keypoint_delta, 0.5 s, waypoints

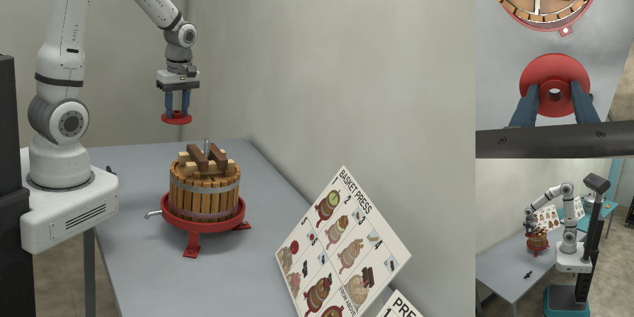R -125 586 1657, 0 100 0, -85 0 -53, 38. Base. Camera 1629, 3 39 92, 100 -8 0

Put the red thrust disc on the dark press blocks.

R593477360468501480532501519 B500500500
